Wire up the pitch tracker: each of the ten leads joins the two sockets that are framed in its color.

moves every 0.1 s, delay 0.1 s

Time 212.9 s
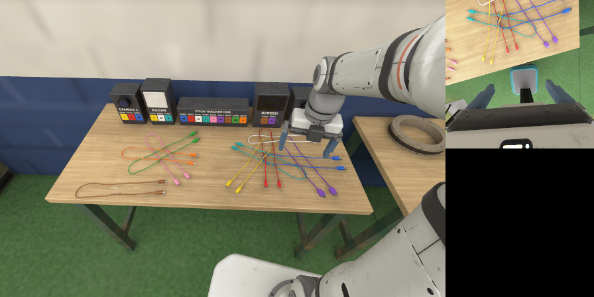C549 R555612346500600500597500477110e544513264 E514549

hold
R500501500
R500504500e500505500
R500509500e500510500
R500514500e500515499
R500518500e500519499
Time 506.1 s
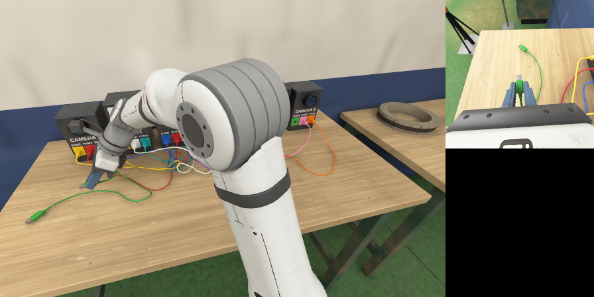C538 R413605353439577482473500596015e504524298 E488538

R550500536501525499500
R551500536500526499500
R550501536500527499500
R550500536500527499500
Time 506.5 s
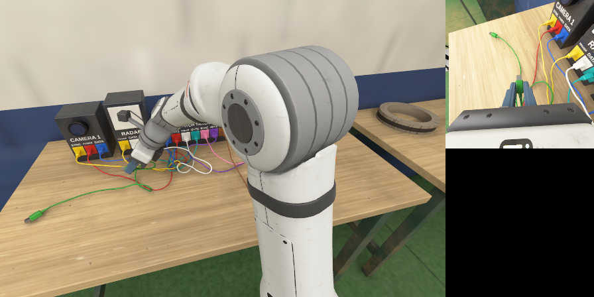C538 R435605368437577506511500599015e515520292 E488538

R550499536500527499500
R550500536500527500500
R550500536501527500500
R550500536501526499500
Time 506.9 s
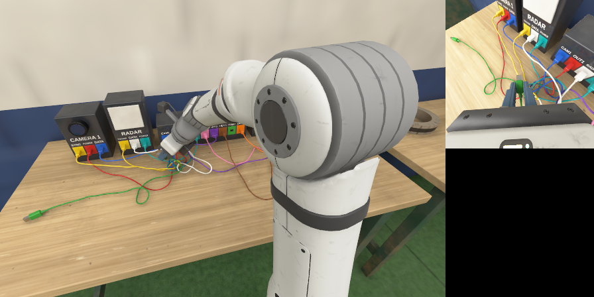C538 R456605383444577530548501587015e521519289 E488538

R550500536500526499500
R550500537500525499500
R550500537500524499500
R550500537500523500500
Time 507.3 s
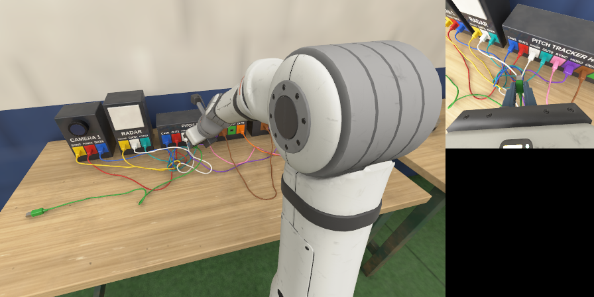C538 R478605399460578548577501564015e523519290 E488538

R550500537501522500500
R550501537501520499500
R548503537500518499500
R545508535500516500500
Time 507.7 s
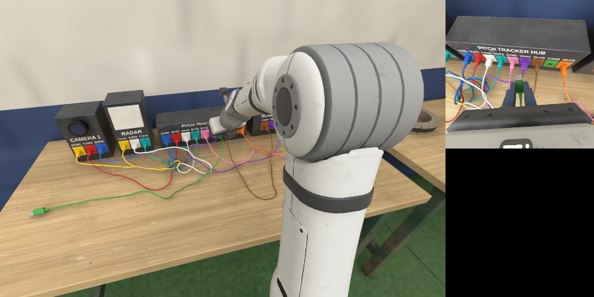C538 R500606414475578558592500539015e525520297 E488538

R538513532500513500500
R524520525500509500500
R510524518500505499500
R501520512501503499500
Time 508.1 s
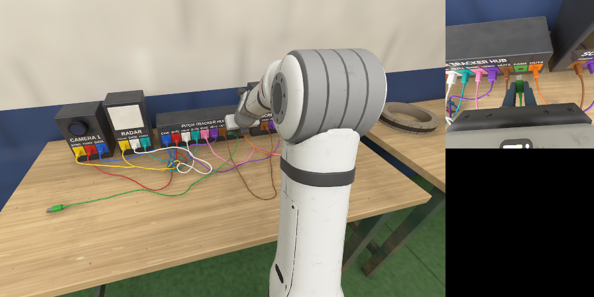C538 R511614425484578560597501525015e526524308 E488538

R498512508
R498505504
R499502501
hold
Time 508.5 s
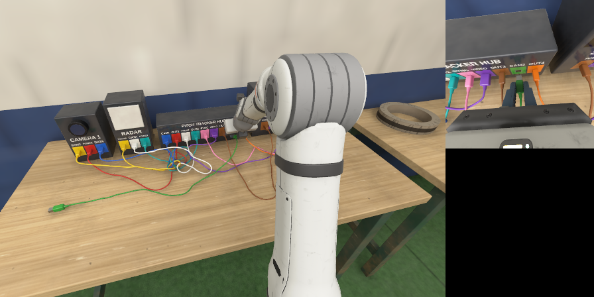C538 R510617427485578561597500524015e526525311 E488538

hold
hold
R499499502499499500500
R499499504
R499500505
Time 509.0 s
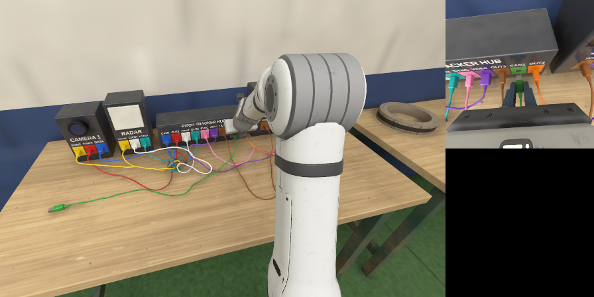C538 R510617428485578560597500525015e526526312 E488538

R499500505
R498499505
R499500505
R499500505
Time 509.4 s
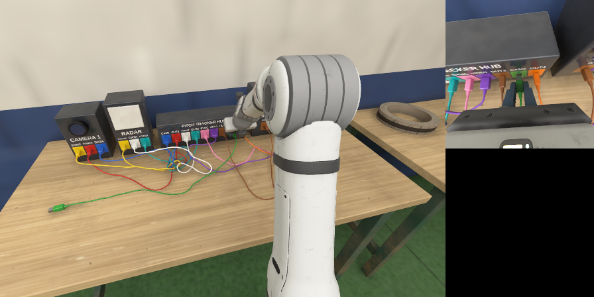C538 R510617430485578560597500525015e525527313 E488538

R498500506501500500500
R497501507
R497501508
R497501509501499501500
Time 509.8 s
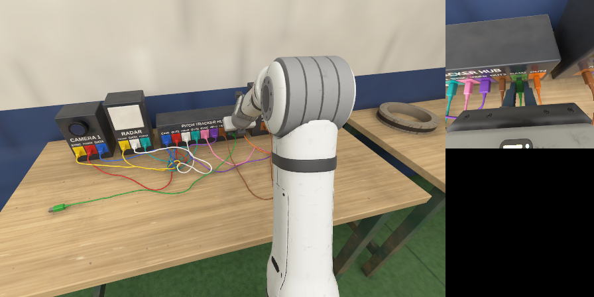C538 R509617432485578561597500524015e525527315 E488538

R497501510
R497501509
hold
R498501506
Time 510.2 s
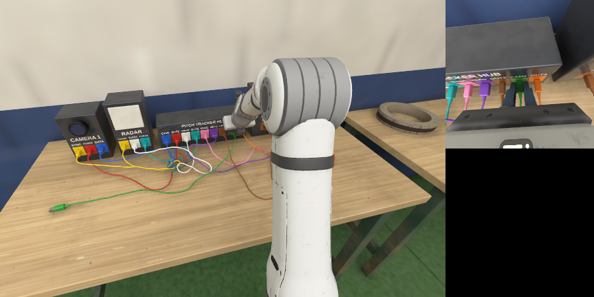C538 R509617433484578561597500525015e525528316 E488538

hold
hold
R499500503501500500500
R500500499500500500500
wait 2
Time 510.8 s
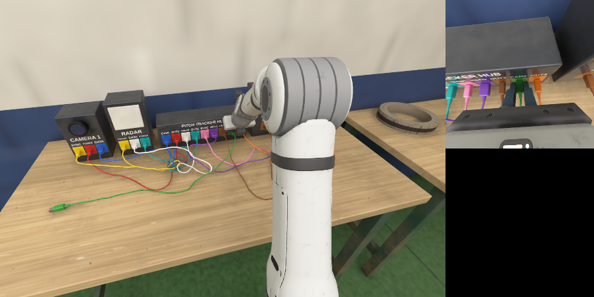C538 R509617432484578561597500525015e525528315 E488538

R500500499500500500510
hold
hold
hold
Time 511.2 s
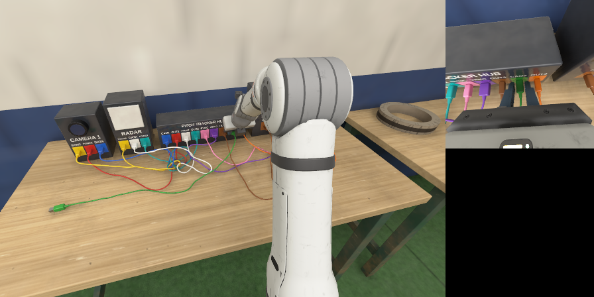C538 R509617432484578561597500525025e525528315 E488538

R500498499
R500491495
R497483488500499500500
R483480478500496500500
